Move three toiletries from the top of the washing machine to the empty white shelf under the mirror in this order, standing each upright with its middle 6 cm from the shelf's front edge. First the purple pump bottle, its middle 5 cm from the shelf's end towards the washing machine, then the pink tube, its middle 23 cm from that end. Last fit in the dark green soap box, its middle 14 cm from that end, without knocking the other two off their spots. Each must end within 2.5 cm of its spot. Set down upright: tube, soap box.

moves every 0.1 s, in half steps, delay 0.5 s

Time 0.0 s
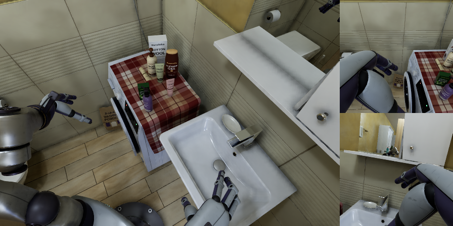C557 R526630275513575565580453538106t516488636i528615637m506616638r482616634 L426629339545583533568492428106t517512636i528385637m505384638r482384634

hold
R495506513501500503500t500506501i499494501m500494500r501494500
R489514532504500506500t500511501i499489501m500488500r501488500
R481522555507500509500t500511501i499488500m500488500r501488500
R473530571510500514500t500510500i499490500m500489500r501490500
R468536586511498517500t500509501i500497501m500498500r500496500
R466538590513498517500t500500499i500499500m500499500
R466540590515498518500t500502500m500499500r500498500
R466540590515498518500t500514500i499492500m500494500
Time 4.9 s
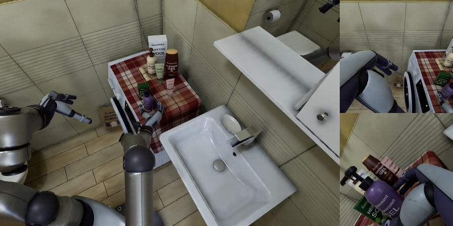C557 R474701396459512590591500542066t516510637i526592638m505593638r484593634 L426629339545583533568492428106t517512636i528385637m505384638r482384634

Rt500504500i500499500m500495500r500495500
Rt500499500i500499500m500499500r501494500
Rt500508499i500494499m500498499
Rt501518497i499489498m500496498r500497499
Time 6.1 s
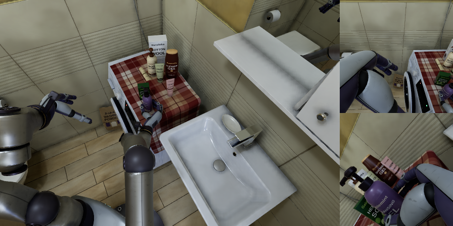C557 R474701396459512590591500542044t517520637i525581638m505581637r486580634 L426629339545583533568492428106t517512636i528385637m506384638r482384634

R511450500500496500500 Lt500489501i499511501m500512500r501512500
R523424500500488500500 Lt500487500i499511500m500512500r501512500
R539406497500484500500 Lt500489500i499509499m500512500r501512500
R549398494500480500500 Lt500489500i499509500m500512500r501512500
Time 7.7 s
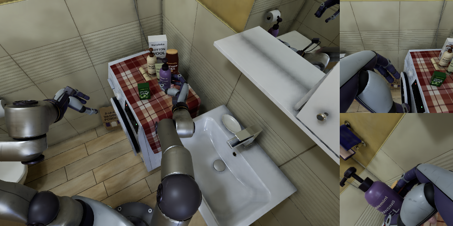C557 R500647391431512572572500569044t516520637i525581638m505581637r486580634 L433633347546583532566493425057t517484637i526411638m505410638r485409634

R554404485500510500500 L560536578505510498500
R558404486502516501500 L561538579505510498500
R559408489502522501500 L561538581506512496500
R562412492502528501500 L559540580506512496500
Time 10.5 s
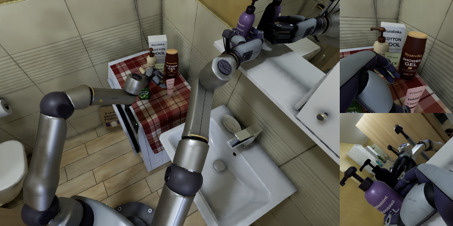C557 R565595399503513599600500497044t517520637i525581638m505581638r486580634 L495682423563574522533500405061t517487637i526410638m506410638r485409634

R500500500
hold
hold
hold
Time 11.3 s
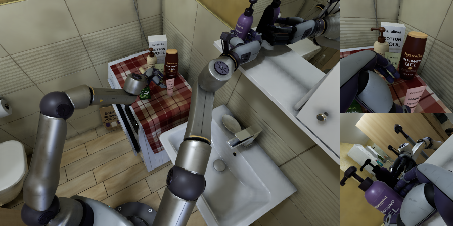C557 R565597399503512599600500497044t517520637i525581638m505581638r486580634 L495681423563574522533500405061t517487637i526410638m506410638r485409634

Rt501500500i500500499m500501500r500501500 L528526504m500505500
Rt500499500i500501500 L539536505t500495500i500505500m500505500r500505500
Rt500499500i500502500m500502500r500502500 L540538508i500502500m500501500r500503500
Rt500499500i500502500m500502500r500502500 L533534507t500488498i499507499m500504499
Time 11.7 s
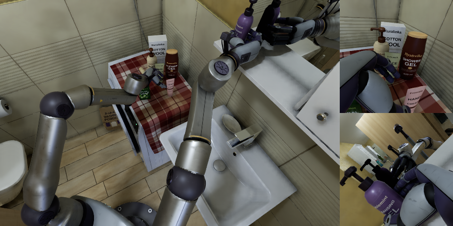C557 R565597399503513599600500497044t517520637i525581638m506581638r486580634 L495681423563574522533500405061t517487637i526410638m505410638r485409634

Rt500498500i500503500m500504500r500504500 L527528507t500499500i500501500m500501500
Rt500492500i501508500m500508500r499510500 L515516505t500493499i500505499m500503499
Rt500491500i501509500m500509500r499511500 Lt500505501i500498501m500499501
Rt500494500 Lm500499500
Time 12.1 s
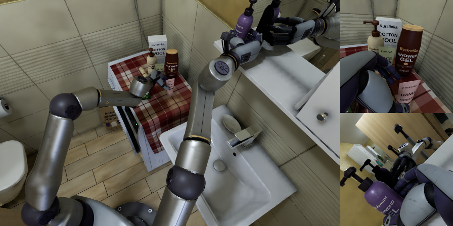C557 R565597399503513599600500497048t517518637i525582638m505582638r486581634 L501687424563574522533500405050t517482637i526415638m505415638r485414634

L500500500
Lt499500500i500501500m500501500r500501500
Lt500495500i499506500m500505500r500505500
Li499507500
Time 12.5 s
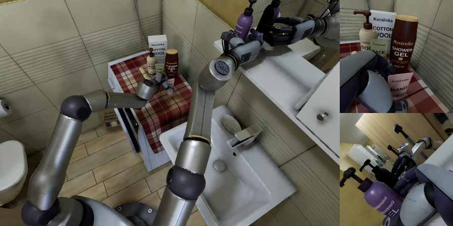C557 R565597399503513599600500497056t517515637i526587638m505587638r485586634 L505692425563574522533500405042t517477636i525419637m506417637r485415634

Lt500495500i499506500m500505500r500505500
Lt500496500i499507500m500505500r500505500
Lt500496500i499507500m500505500r500505500
Lt500496500i499507500m500505500r500505500
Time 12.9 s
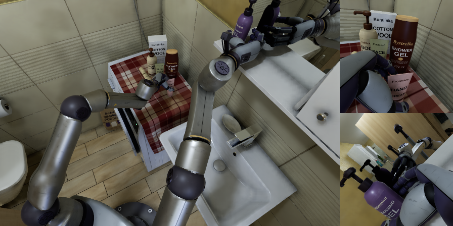C557 R565597399503513599600500497068t517509637i526593638m505593638r484594634 L505692425563574522533500405047t517480637i525417638m505417638r485415634

Lt500496500i499507499m500505500r500505500
Lt500495500i499507499m500505500r500505500
Lt500495500i499506500m500505500r500505500
Lt500495500m500505500r500505500
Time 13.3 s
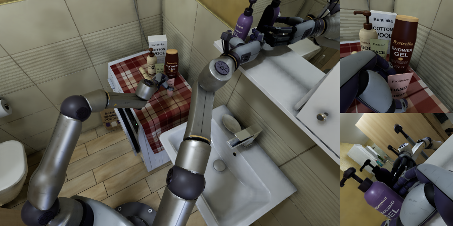C557 R565597399503513599600500497068t517509637i526593638m506593638r484594634 L505692425563574522533500405031t517474637i524427638m506424638r486423634

Lt500500499i500499500m500505500r500505500
Lt500495499i500504499m500501500r501508500
Lt501488497i499508498m500501499r501507500
Lt501481495i499511497m500503498
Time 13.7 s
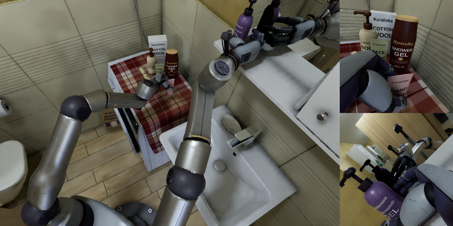C557 R565597399503513599600500497068t517509637i526593638m505593638r484594634 L505692425563574522533500405019t517469637i524436638m506431638r486429634

Lt501481494i499511496m500504498r500504499
Lt501480494i499512495m500505498r500505498
hold
hold
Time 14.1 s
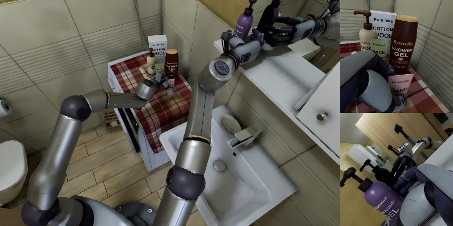C557 R565597399503513599600500497068t517509637i526593638m505593638r484594634 L505692425563574522533500405017t517468637i523437638m506433638r487437634

R501498485t500498500i500503500m500503500r500503500 L499490497500508500500
R498494470499500497500t500497500 L496478492500514500500
R486480444494496492500m500503500 L493476489500522500500
R466474429487490489500i500501500 L494486487500530500500
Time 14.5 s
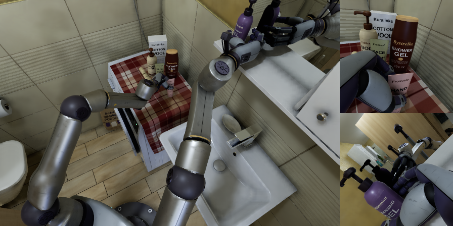C557 R565597399503513599600500497068t517509637i526593638m506593638r484594634 L505692425563574522533500405015t517467637i523438638m506434638r487438634

R449466421483484488500 L493490485501534498500
R437468427481478487500 L491492482500536500500
R435488439482472491500 L491496482500536500500
R436516452480468497500 L493496483498538499500
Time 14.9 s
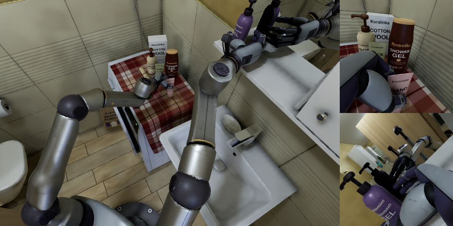C557 R564596395503513599600499497072t517507637i527595638m505596638r484596634 L505689423565574517525500403015t517467637i523438638m506434638r487438634

R440546471480466503500 L491500482499538497500
R450572487481468506500 L491500482499536497500
R458590500483468507500 L493500483501536498500
R463596508485468505500 L494502481501536498500
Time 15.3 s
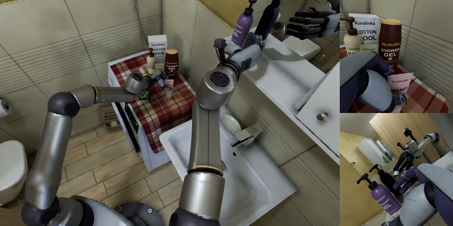C557 R553589378492525597599490511074t517506637i527596638m506597638r484597634 L504688419566575501500501400015t517467637i523438638m505434638r487438634

R467602516490470505500 L494502481498536499500
R472596520492474504500 L493502483498534499500
R484570516495482502500 L496504488500524500500
R488546509497490503500 L496502494500512500500
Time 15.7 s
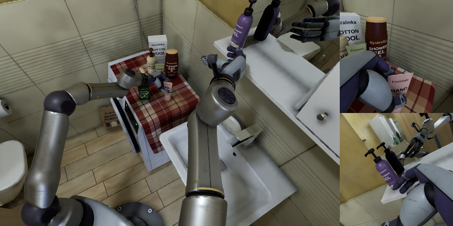C557 R539601372469537588593495535074t517506637i527596638m505597638r484597634 L502688415565574482473500404015t517467637i523438638m505434638r487438634

R490532503497494501500 L499500497498508499500
R492530506500494500500 L499502497498508499500
R495530507500494500500 L499502496500506500500
R493530508500496500500 L499500497500506500500t500481494i499511496
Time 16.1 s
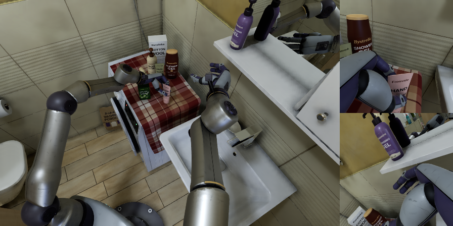C557 R532622375450541576584501554074t517506637i527596638m505597638r484597634 L501689410558574466449500414015t517467637i523438638m506434638r487438634

R494528506499496502500 L499500497500508500500
R492546512499492502500 L499506497500508500500
R486576521499484502500 L499512496500510500500
R484594526501482503500 L499512497500508500500
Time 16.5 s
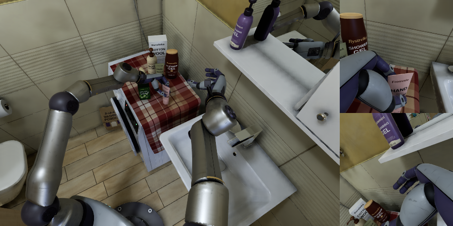C557 R530629377445541573581503559074t517506637i527596638m505597638r484597634 L500689409555574462444500417015t517467637i523438638m506434638r487438634

R485590524502484505500 L499506497
R486578521502488505500
R489556513501492503500
R495532509502496501500
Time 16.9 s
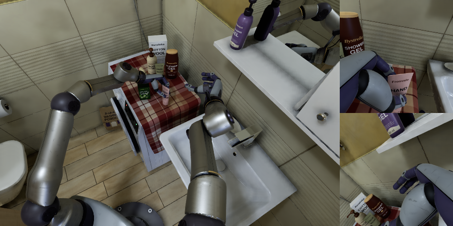C557 R528638379441541569577504564074t517506637i527596638m506597638r484597634 L500690408553574459439500421015t517467637i523438638m506434638r487438634

hold
hold
hold
hold
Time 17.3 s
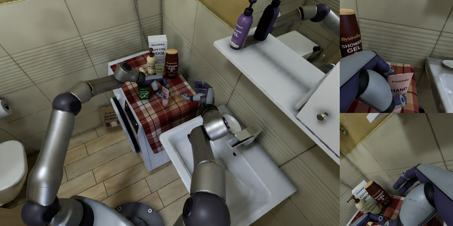C557 R525655383433538563570505571074t517506637i527596638m505597638r484597634 L500691407552575458437500422015t517467637i523438638m505434638r487438634

L500502500
L500506500
L500508500
L500508500
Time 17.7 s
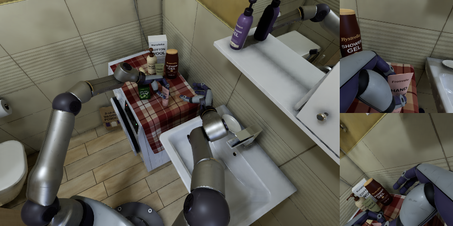C557 R524659384431538562569505573074t517506637i527596638m506597638r484597634 L500691407552575458437500422015t517467637i523438638m506434638r487438634

L500510500
L500510500t499481495
L500500500
hold
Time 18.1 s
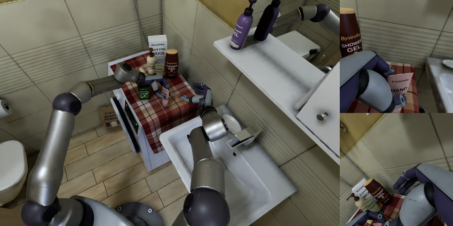C557 R524659384431538562569505573074t517506637i527596638m506597638r484597634 L500692407552575458437500422015t517467637i523438638m505434638r487438634

hold
hold
hold
hold
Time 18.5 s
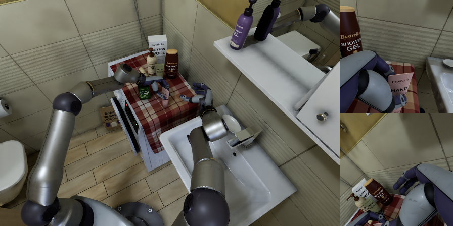C557 R524658384431538562569505573074t517506637i527596638m506597638r484597634 L500693407552574458437500422015t517467637i523438638m505434637r487439634

Rt500501500i500498500m500498500r500499500 Lt499484495i499510497m500503499
Rt500504500i499494500m500495500r500496500 Lt499493499i500504499m500501500r500502499
Rm500495500 Lt500501500i500499500m500499500r500499500
Rt500504500i500497500m500496500r500496500 Lt500501500
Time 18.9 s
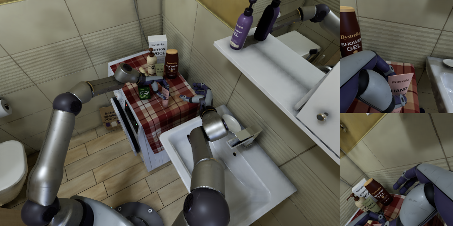C557 R524658384431538562569505573074t517506637i527596638m506597638r484597634 L500693407552575458437500422015t517467637i523438638m506434637r487439634

Rt500501500i500499500m500499500 Lt500501500i500498500m500498500r500498500
Rt500507500i500495500m500498500 Lt500502500i500498500m500497500r500497500
Rt499502500i500500501m500499500 Lt500504500i500495500m500495500r500495500
Ri500501500 Lt499508499i501488499m500491500r499486500
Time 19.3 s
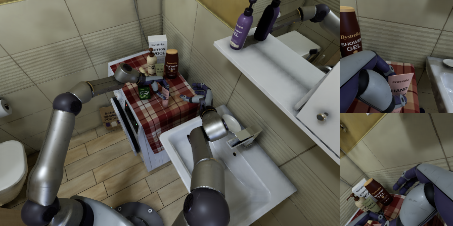C557 R524658384431538562569505573068t517508637i526592638m506594638r484594634 L500693407552575458437500422016t517468638i523437639m505434638r487439634

Lt499511499i502484499m500486500r498482500
Rt500499500 Lt499513499i502483499m500484500
Lt500508500i501489500m500490500r499489499
Lt500503500
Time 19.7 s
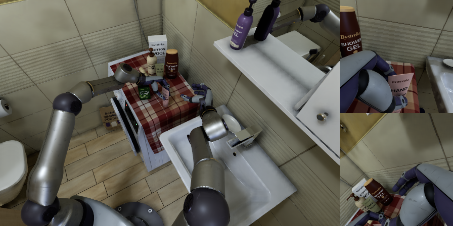C557 R524659384431538562569505573062t517512637i526589638m505591638r485592634 L500693407552575458437500422020t517470638i524435639m505432638r487436634

hold
hold
hold
hold
